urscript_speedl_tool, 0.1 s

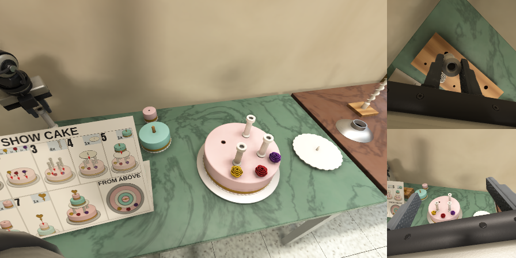R 360 22 32, -36 16 92, 89 -22 39, 110. L -501 390 455, -21 94 27, 78 0 63, 27. Base. Head 18 46. Camera 579, 0 72 69, 100 0 0

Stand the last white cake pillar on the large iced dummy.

speedl(in_tool([0.000, 0.000, 0.000, 0.00, 0.00, 0.00]), a=5) # right
rq_move(0) # right
speedl(in_tool([-0.084, 0.153, -0.157, -0.16, 0.01, 0.37]), a=5) # left
rq_move(216) # left
set_base([0.000, 0.000, 0.00])
set_head([0.00, 0.00])
